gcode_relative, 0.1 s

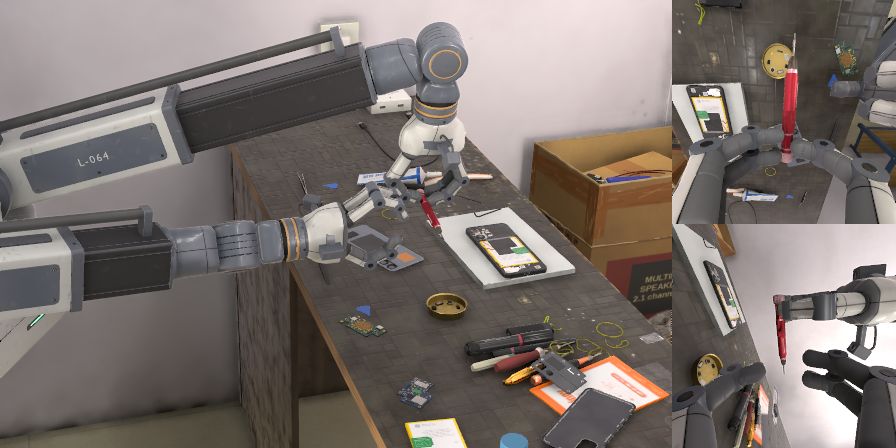R 618 333 145, 83 55 0, 11 -17 98, 35, tips 0 -26 130, 12 26 131, -12 25 131. L 632 407 151, -9 14 -99, -85 -53 0, 6, tips 0 15 130, 12 -8 131, -12 -9 130. Camera 944 -1046 875, -26 85 -46, 95 30 1

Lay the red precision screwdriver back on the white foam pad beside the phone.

T1 G91 G1 X0.0 Y0.0 Z0.0 A0.0 B0.0 C0.0 S34.9
T2 G91 G1 X0.0 Y0.0 Z0.0 A0.0 B0.0 C0.0 S0.0
